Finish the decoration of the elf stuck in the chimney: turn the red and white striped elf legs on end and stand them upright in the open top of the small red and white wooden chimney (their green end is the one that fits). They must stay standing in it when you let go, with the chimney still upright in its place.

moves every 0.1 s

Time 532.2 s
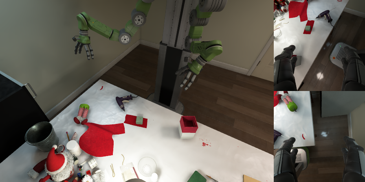C545 R394661507485595472418504557126t518426647i518574647m482574647r482426647e472635531 L565660434445583491503512599126t518574647i518426647m482426647r482574647e596637510

R501499500 L501500500
R502497496500496500500t500506500i500494500m500494500r500506500 L498496495
R503493488501489499500t500512500i500489500m500489500r500511500 L494489488
R504489479502482498500t500511500i500489500m500489500r500511500 L490482478500499500500
R505486472502476498500t500509499i500490499m500490499r500510499 L487477469500498500500
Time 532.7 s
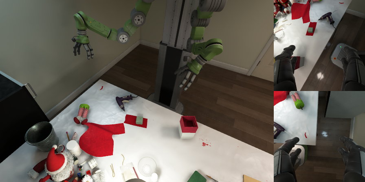C545 R395658501492596472408504540108t518438647i518562647m482562647r482438647e469633529 L561655427446584491502512599126t518574647i518426647m482426647r482574647e598637503

R506485468502472498500t500506500i500489500m500489500r500511500 L488475463500497501500
R506484467503471498500t500505500i500489500m500489500r500511500 L492474462500496501500
R507484467503471498500t500505500i500490500m500490500r500510500 L496473461499494500500
R508483467503471499500t500507500i500496500m500496500r500504500 L502473459499492500500
R508482466503470500500t500508500i500496500m500496500r500504500 L508474458499491501500
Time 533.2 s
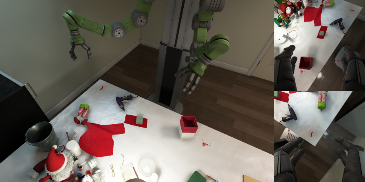C545 R398651485508597477400507493087t518447647i518549647m482549647r482451647e462618520 L558643407447584487493512599126t518574647i518426647m482426647r482574647e597633479

R507482465503470500500t500500501i500494500m500494500r500506500 L514476458499491501500
R507483465504470500500t500510500i500476498m500476498r500524498 L520478458499490500500
R507485465504470500500t500501500i500500499m500500499r500500499 L525479460499488500500
R507485466503470501500t500502499i500506500m500506500r500494500 L531481463499488500500
R507485467503469501500 L536483467499488500500
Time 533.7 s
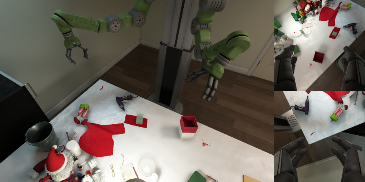C545 R402642464518598494424509436075t518453647i518544647m482544647r482456647e457601506 L570630383450583476473512596126t518574647i518426647m482426647r482574647e598625461

R507486467503470502500e496485484 L540484470499487500500e510482483
R507487467503470503500e498497484 L543485473499487500500e511483485
R507488468503470503500 L546488478499487499500e513489484
R507488468504469502500 L548490481499487499500
R506489469502469503500 L549491484500487500500
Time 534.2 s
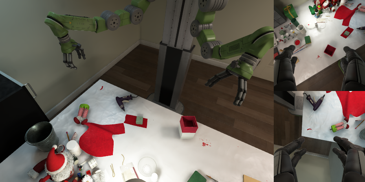C545 R405636447513599509471513405078t518453646i518547647m482547647r482453647e455590490 L593623369457583465452512587126t518574647i518426647m482426647r482574647e605617452

R506491471501470504500 L550491488500487500500
R506492473501470504500 L551492494499487499500
R506493474501470504500 L552493498499487499500
R505494475500470504500 L551494502500488499500e517498497
R505496476500470504500 L547495505500488499500
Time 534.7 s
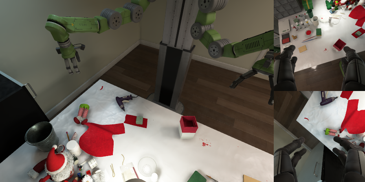C545 R407633432500599515525514404078t518453646i518547647m482547647r482453647e459584479 L621620367466583456433512573126t518574647i518426647m482426647r482574647e614613450

R504498477499469505500 L540497507500489499500
R503499479499469505500 L530498507499492500500
R502501481499470504500 L519499506499495500500
R502502483498470503500 L508499504
R501504484497470503500
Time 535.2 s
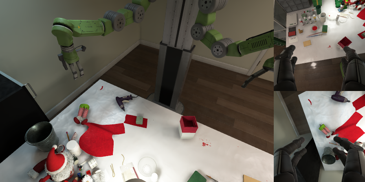C545 R408633420486599508573516433078t518453646i518547647m482547647r482453647e464585474 L633619369471583452426512566126t518574647i518426647m482426647r482574647e618613451

R500507486497470504500
R500508487497470504500
R500510490497469503500
R499512492496470502500
R498513494496472502500
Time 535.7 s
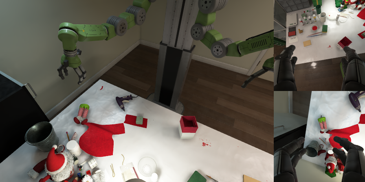C545 R407639413480598494596518477078t518453646i518547647m482547647r482453647e467592476 L633619369471583452426512566126t518574647i518426647m482426647r482574647e618613451

R497513496497477501500
R497514498498485501500
R498512499498493500500 L500499501
R499506500499498500500
R500500501
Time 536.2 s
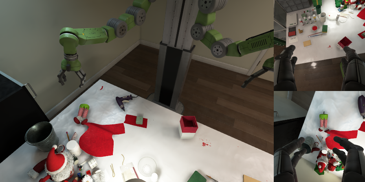C545 R406645411481597487598519501078t518453646i518547647m482547647r482453647e466596478 L632619368471583452426512566126t518574647i518426647m482426647r482574647e618613451

hold
hold
hold
R500499502
R500498503 L499498503
hold
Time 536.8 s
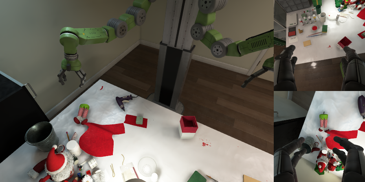C545 R406644411481597486598519500078t518453646i518547647m482547647r482453647e466596479 L632619369471583452426512566126t518574647i518426647m482426647r482574647e618613451

R500499503
hold
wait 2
R500502501 L500501501
R500506501e499506499 L500506502e500506498
R501512502e500513499 L500511502e500512498
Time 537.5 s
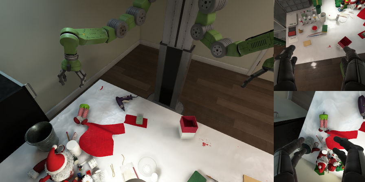C545 R406646411481597487598519500078t518453646i518547647m482547647r482453647e466598479 L632620369471583452426512566126t518574647i518426647m482426647r482574647e618614451

R500517502e500517500 L500517501e500517498
R500520501e500519500 L500521501e499520499
R500525501e500522500 L500526502e499524500
R500524501e500522500 L500524502e500524499
R500523502e500522500 L500522501e500523498
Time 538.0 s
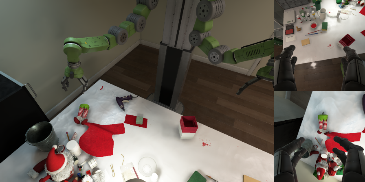C545 R406658411481597487598519500078t518453646i518547647m482547647r482453647e466609479 L632633369471583452426512566126t518574647i518426647m482426647r482574647e618626452

R500521502e500521500 L500521501e500522498
R500520502e500521499 L500520502e500521499
R500520501e499521499 L500520502e500521499
R500521501e500521499 L500521502e500522498
R500521501e500521500 L500521501e500522498
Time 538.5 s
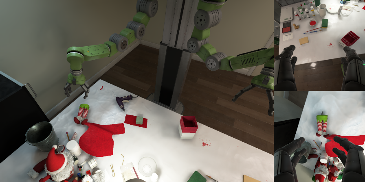C545 R406670411481597487598519500078t518453646i518547647m482547647r482453647e466621479 L633644369471583452426512566126t518574647i518426647m482426647r482574647e618638452

R500521502e500521500 L500521501e500521498
R500521502e500521500 L500521501e500521499
R500521502e500520500 L500520502e500521499
R501520501e500519499 L500520502e500521499
R501519501e500519499 L500519501e500520498
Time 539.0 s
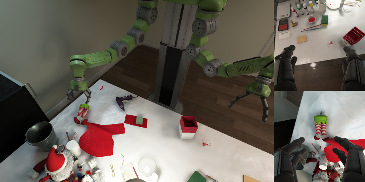C545 R406682411481597487598519500078t518453646i518547647m482547647r482453647e466633479 L633656369471583452426512566126t518574647i518426647m482426647r482574647e618650452

R500519501e499520499 L500519501e500520498
R500521502e499521500 L500520501e500521499
R500520502e500520500 L500521501e500521499
R500519501e500519499 L500519501e500520499
R500517501e499518499 L500516502e500518498
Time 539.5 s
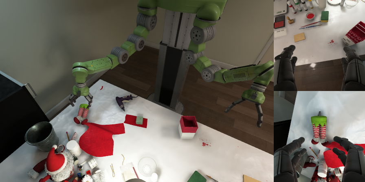C545 R406692411481597487598519500078t518453646i518547647m482547647r482453647e466644479 L633667369471583452426512566126t518574647i518426647m482426647r482574647e618661452

R500514501e499517499 L500513502e500516498
R500508501e499511499 L500509501e500511497
hold
R501500502
hold
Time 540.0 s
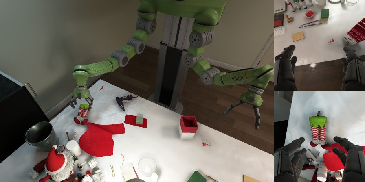C545 R406696411481597486598519500078t518453646i518547647m482547647r482453647e466649479 L633671369471583452426512566126t518574647i518426647m482426647r482574647e618665451

hold
hold
R497508500
R495517498
R493527497
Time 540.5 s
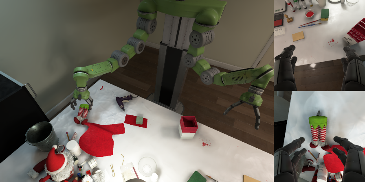C545 R405700411481597487598519500078t518453646i518547647m482547647r482453647e466649478 L633672369471583452426512566126t518574647i518426647m482426647r482574647e618665451

R492532497
R493532497
R494527497
R495521498498501501500
R497516499
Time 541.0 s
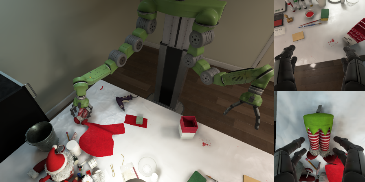C545 R401716408481597487598519500078t518453646i518547647m482547647r482453647e463647476 L633672369471583452426512566126t518574647i518426647m482426647r482574647e618665451

R499509500
hold
hold
hold
Rt500507500i500494500m500494500r500506500
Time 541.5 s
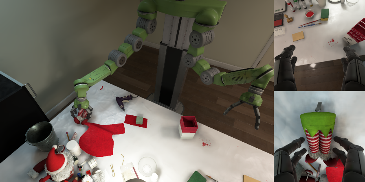C545 R401718408481597486598519499078t518453646i518547647m482547647r482453647e463647476 L633672369471583452426512566126t518574647i518426647m482426647r482574647e618665451

Rt500512500i500489500m500489500r500511500
Rt500512500i500488500m500488500r500512500
Rt500512500i500488500m500488500r500512500
Rt500512500m500501500r500500499
Rt500501499i500496499m500496499r500504499
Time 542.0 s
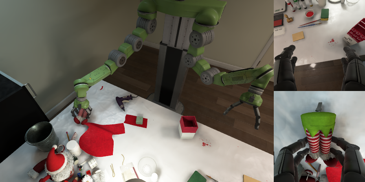C545 R401718408481597486598520499055t518467647i518537647m482538647r482463647e463647476 L633672369471583452426512566126t518574647i518426647m482426647r482574647e618665451

Rt500501499i500494499m500493499r500506499
Ri500493499m500492499
Ri500495499m500494499
hold
Rt500503500m500496500
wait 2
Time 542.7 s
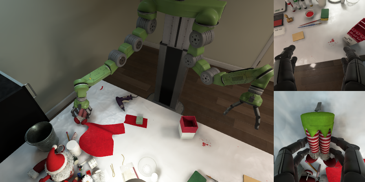C545 R401718408481597486598519499054t518466647i518535646m482536647r482464646e463647476 L633672369471583452426512566126t518574647i518426647m482426647r482574647e618665451

R501488502
R502475501
R507463501m500495499
R512455501499499499500
R518452501496499498500
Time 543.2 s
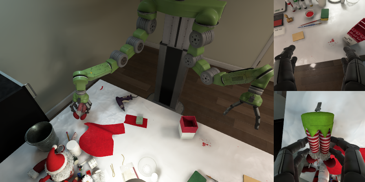C545 R404701408481597484598519500053t518466647i518535646m482535646r482464646e465648477 L633672369471583452426512566126t518574647i518426647m482426647r482574647e618665451

R524453500493499496500m500496500
R530458500492498496500m500497500
R534461499492498496500
R539465499493498496500
R542468498493498496500
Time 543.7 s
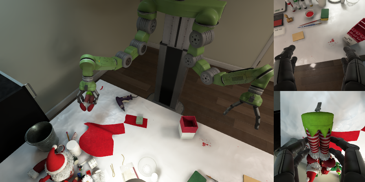C545 R423680406487594469599514500052t518466647i518534646m482535647r482465646e472653482 L633672369471583452426512566126t518574647i518426647m482426647r482574647e618665451

R544473498493498496500
R546476498493498496500
R548479498493498496500m500496499
R549481497493498496500
R550484497494498496500
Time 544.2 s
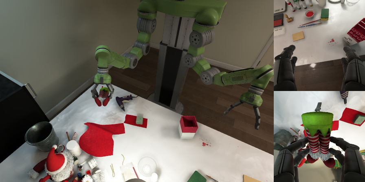C545 R448668404493590456600508501052t518467647i518534646m482534646r482465646e482658485 L633672369471583452426512566126t518574647i518426647m482426647r482574647e618665451

R551486497494499496500m500497500
R551488497494499496500
R551489498493498496500i500498500e522507506 Le500501499
R551491498493498497500
R551493498494498497500
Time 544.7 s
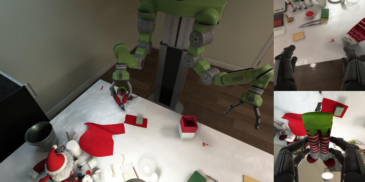C545 R476662402499584445600503503051t518467647i518534646m482535646r482465646e494663488 L633672369471583452426512566126t518574647i518426647m482426647r482574647e618666451

R552494497494498497500
R552495497494498496500
R552497497494498496500
R551497498493498497500
R551499498493498497500r500503500
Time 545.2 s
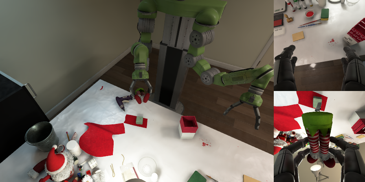C545 R501660400504578437600499505051t518467647i518534646m482534646r482465646e506669490 L633672369471583452426512566126t518574647i518426647m482426647r482574647e618666451

R551499498493499497500
R549501498494499497500
R545501498494498497500t500501499
R536501499494498497500
R525501500496499498500
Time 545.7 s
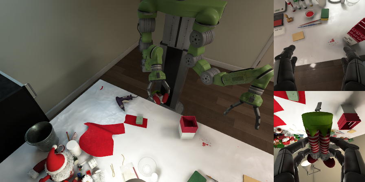C545 R528661398510569428600495508051t518467646i518534646m482534646r482465647e516675493 L633672369471583452426512566126t518574647i518426647m482426647r482574647e618666451

R513500501
hold
hold
hold
hold
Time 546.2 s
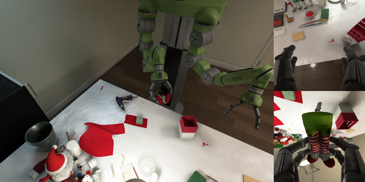C545 R530661398510569428599494508051t518467646i518534646m482534646r482465647e517675494 L633672369471583452426512566126t518574647i518426647m482426647r482574647e618666451

R509500495496500498500
R520500489492501497500
R529500483489502495500
R535501479486502494500
R537501478484502493500
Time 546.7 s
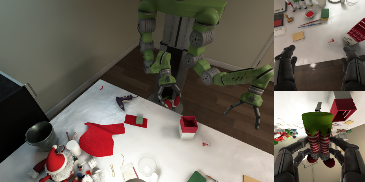C545 R544661388513554417599488507051t518467646i518533646m482534646r482466647e521679495 L633672369471583452426512566126t518574647i518426647m482426647r482574647e618666451

R535502479483502493500
R532502481482503492500
R529503484482503492500
R526504486482502492500
R522505488482502493500
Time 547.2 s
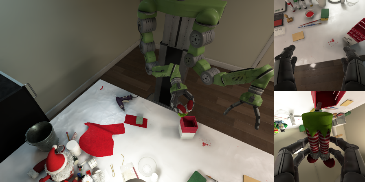C545 R559662378513525404597477507050t518467646i518533646m482534646r482466647e526685500 L633672369471583452426512566126t518574647i518426647m482426647r482574647e618666451

R518507490482502493500
R515508492483502493500
R511509495485502493500
R508511498487501495500
R506517501492500497500
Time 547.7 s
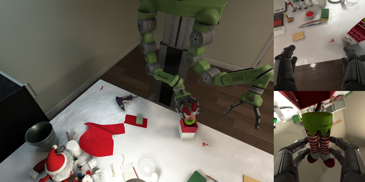C545 R565666374511499401594469511050t518467646i518533646m482534646r482466647e527689503 L633672369471583452426512566126t518574647i518426647m482426647r482574647e618666451

R505521502
R503521503
R502519503
R502517503
R502516503
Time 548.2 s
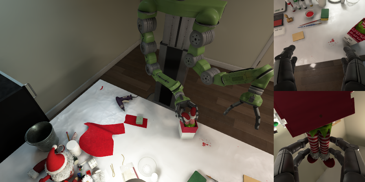C545 R568677375511497401594468512050t518467646i518533646m482534646r482466647e527691506 L633672369471583452426512566126t518574647i518426647m482426647r482574647e618666451

R502514503
R502511503
R501506502
Rt500504500i500495499m500495499r500506499
Rm500495499
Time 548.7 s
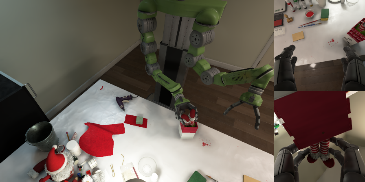C545 R568682375511496401594468512049t518468646i518533646m482533646r482466646e527691506 L633672369471583452426512566126t518574647i518426647m482426647r482574647e618666451

hold
Rt500502500
Rt500501500i500497500m500498500r500503500
Rt500499500i500500501m500501500r500499500
Ri500501500
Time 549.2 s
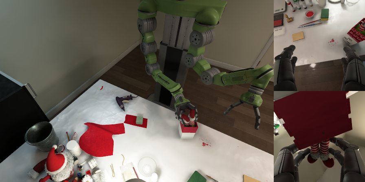C545 R568682375511497401594468512049t518469646i518533646m482533646r482466647e527691506 L633672369471583452426512566126t518574647i518426647m482426647r482574647e618666451

Rt500498500i500502500m500502500r500498500
Rt500497500i500502499m500503500r500498500
Rt500496500i500503500m500504500r500497500
Rt500491500i500508500m500509500r500492500
Rt500486500i500513500m500513500r500487500
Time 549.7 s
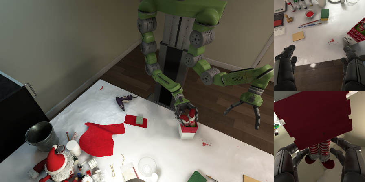C545 R568682375511497401594468512063t518461646i518540646m482540646r482459647e527691506 L633672369471583452426512566126t518574647i518426647m482426647r482574647e618666451

Rt500483500i500517500m500517500r500483500
Rt500482500i500519500m500518500r500482500
Rt500487500i500513500
hold
hold
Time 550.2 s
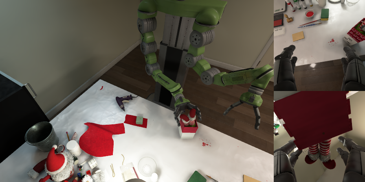C545 R568682375511497401594468512103t518440646i518560647m482559647r482440647e527691506 L633672369471583452426512566126t518574647i518426647m482426647r482574647e618666451

hold
hold
hold
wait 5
R499499501
hold
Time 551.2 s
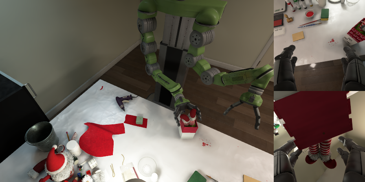C545 R568682375511497401594468512104t518440646i518560647m482560647r482440647e527691506 L633672369471583452426512566126t518574647i518426647m482426647r482574647e618666451

hold
hold
R499499510
R498498521
R496497532
R494496539
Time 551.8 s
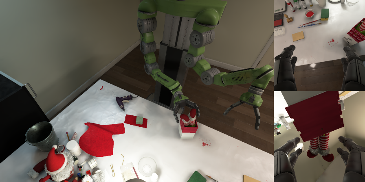C545 R568682381511497401594468512104t518440646i518560647m482560647r482440647e524694513 L633672369471583452426512566126t518574647i518426647m482426647r482574647e618666451

R494494543
R495491544
R496487541
R496484536
R497484526
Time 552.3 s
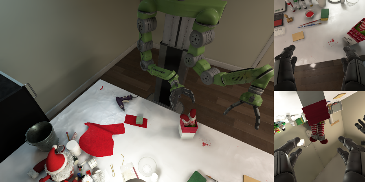C545 R565677404511497401594468512104t518440646i518560647m482560647r482440647e516697529 L633672369471583452426512566126t518574647i518426647m482426647r482574647e618666451

R497487517
R498491508
hold
R500499501
hold
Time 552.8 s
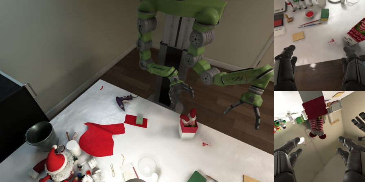C545 R564673408511497401594468512104t518440646i518560647m482560647r482440647e515697532 L633672369471583452426512566126t518574647i518426647m482426647r482574647e618666451

hold
hold
hold
hold
hold
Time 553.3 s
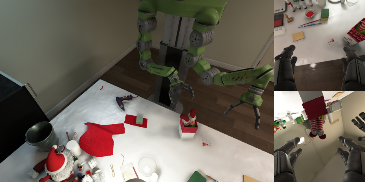C545 R564673408511497401594468512104t518440646i518560647m482560647r482440647e515697532 L633672369471583452426512566126t518574647i518426647m482426647r482574647e618666451

hold
hold
hold
hold
hold
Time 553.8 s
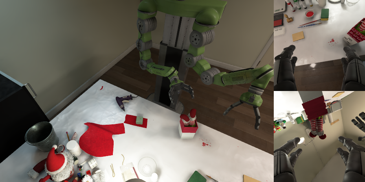C545 R564673408511497401594468512104t518440646i518560647m482560647r482440647e515697532 L633672369471583452426512566126t518574647i518426647m482426647r482574647e618666451

done
